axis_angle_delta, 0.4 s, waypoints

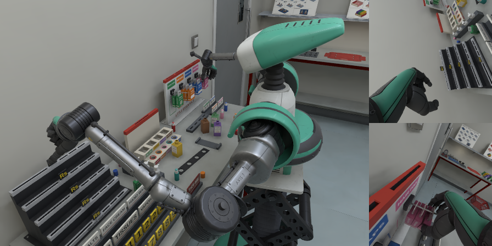R 460 -760 1007, 22 -6 -97, -19 -98 2, 51, tips 15 14 125, 21 80 125, 4 80 125, -12 73 122, -28 75 109. L 536 452 1250, 64 27 -72, -38 92 1, 24, tips 15 -20 124, 15 -74 126, 6 -43 74, -10 -40 66, -21 -39 59. Base. Camera 12 887 1675, 30 -81 -51, -94 -33 -3

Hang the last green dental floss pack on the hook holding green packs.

right position: -0.4 0.2 1.7; gripper: 7.9; thumb: 0.0 -1.5 0.0; index: 0.0 1.5 0.0; middle: 0.0 1.6 0.0; ring: 0.0 2.1 0.0; little: 0.1 1.8 -0.1
left position: 0.0 0.0 0.0; gripper: 2.4; thumb: 0.0 0.0 0.0; index: 0.0 0.0 -0.1; middle: 0.0 -0.1 0.0; ring: 0.0 0.0 -0.1; little: 0.0 0.0 0.0
base: 0.0 0.0 0.0
